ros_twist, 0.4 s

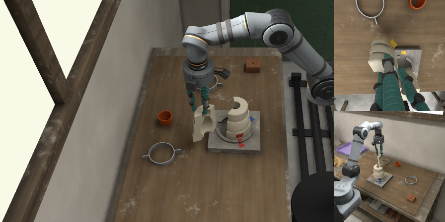R 624 86 239, 1 2 -100, 67 -74 0, 36. Base. Camera 493 1037 1290, 18 -65 -74, -98 -13 -12

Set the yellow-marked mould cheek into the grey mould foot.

twist: {linear: {x: -0.085, y: -0.133, z: -0.059}, angular: {x: 0.01, y: -0.02, z: 1.13}}
gripper: {position: 0.000}
cmd_vel: {linear: {x: 0.000, y: 0.000}, angular: {z: 0.000}}
